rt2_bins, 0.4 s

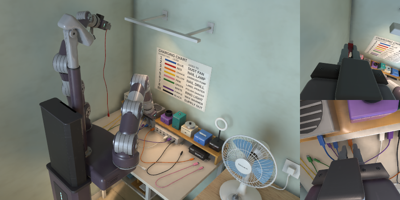R 499 46 74, 25 -1 -97, -1 -100 0, 22. L 379 319 674, 87 28 -42, 26 -96 -10, 15. Base. Camera -642 -956 1154, 64 57 -51, 69 -73 4

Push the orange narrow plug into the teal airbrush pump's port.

0 116 97 171 128 127 126 196 128 128 128 128 128 128 255 128 128 128
